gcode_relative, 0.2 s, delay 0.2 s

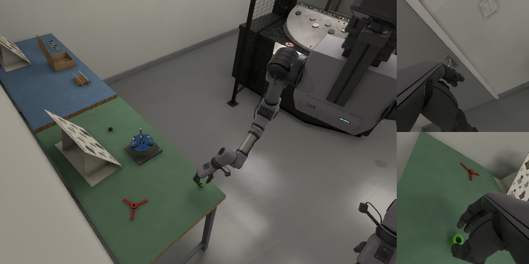R 293 -361 51, 2 -1 -100, 76 -65 2, 28, tips 15 25 124, 22 68 125, 5 68 125, -11 40 66, -27 38 59. L 440 271 410, 0 0 -100, -100 0 0, 96, tips 15 12 123, 26 -105 124, 5 -106 125, -16 -106 122, -40 -102 103. Base. Camera 914 -1 1193, -57 -38 -72, -60 80 5

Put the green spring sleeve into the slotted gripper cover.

T1 G91 G1 X0.0 Y0.0 Z0.0 A0.0 B0.0 C0.0 S27.5
